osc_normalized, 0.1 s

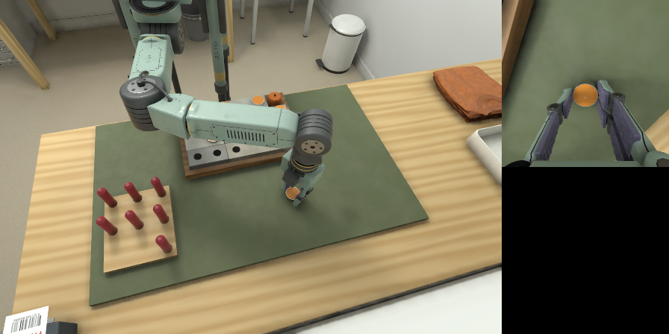R 670 400 40, 0 0 -100, 69 72 0, 36. Base. Camera 1011 282 701, -53 0 -85, -4 100 3

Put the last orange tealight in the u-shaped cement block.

[-0.001, -0.006, 0.026, 0.000, 0.000, 0.000, 0.44, 0.000, 0.000, 0.000]
